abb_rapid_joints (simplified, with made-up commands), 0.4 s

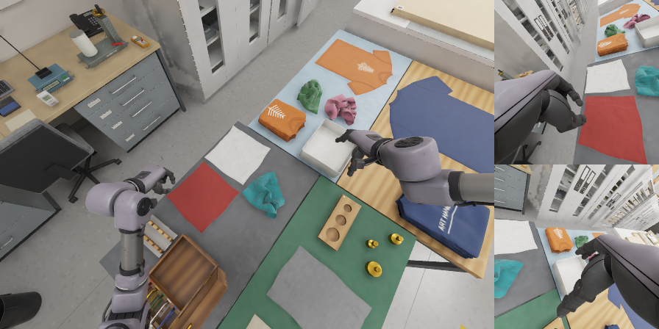R joints -41 128 129 19 -32 113, 482 -321 1237, 0 0 -100, 100 0 0, 96, tips 15 -12 123, 26 105 124, 5 106 125, -16 106 122, -40 102 103. L joints -1 14 128 23 -88 4, 439 266 1126, -2 -14 -99, -98 18 0, 7, tips 15 -30 124, 22 -62 125, 5 -44 74, -11 -40 66, -27 -38 59. Torso joints 681. Base. Camera 220 -2 1772, 41 -1 -91, -3 -100 0
T_ROB_R: MoveAbsJ [-40.5,128.5,128.6,18.7,-32.1,113.1], v10, fine, tool0;
T_ROB_R: g_MoveTo 96.0;
T_ROB_R: Set_thumb [15.0,-12.1,123.1];
T_ROB_R: Set_index [25.9,105.4,124.4];
T_ROB_R: Set_middle [5.0,106.3,125.3];
T_ROB_R: Set_ring [-16.1,106.2,121.7];
T_ROB_R: Set_little [-39.7,102.0,103.2];
T_ROB_L: MoveAbsJ [-1.4,13.6,127.7,23.1,-87.8,4.3], v10, fine, tool0;
T_ROB_L: g_MoveTo 7.4;
T_ROB_L: Set_thumb [14.9,-30.4,124.2];
T_ROB_L: Set_index [21.8,-61.7,125.4];
T_ROB_L: Set_middle [5.0,-43.9,73.9];
T_ROB_L: Set_ring [-11.3,-40.2,65.8];
T_ROB_L: Set_little [-27.1,-37.7,59.0];
Set_torso [681.4];
Set_base [0.0,0.0,0.0];

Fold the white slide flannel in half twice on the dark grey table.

T_ROB_R: MoveAbsJ [-40.5,128.4,128.6,18.5,-32.1,113.2], v300, fine, tool0;
T_ROB_L: MoveAbsJ [-1.3,13.6,127.7,23.0,-87.9,4.3], v50, fine, tool0;
T_ROB_L: g_MoveTo 7.7;
T_ROB_L: Set_thumb [14.7,-29.6,123.5];
T_ROB_L: Set_index [21.4,-62.4,126.0];
T_ROB_L: Set_middle [5.0,-43.9,73.3];
T_ROB_L: Set_ring [-11.5,-40.2,65.9];
T_ROB_L: Set_little [-27.5,-38.2,58.9];
Set_base [57.4,-86.6,9.8];
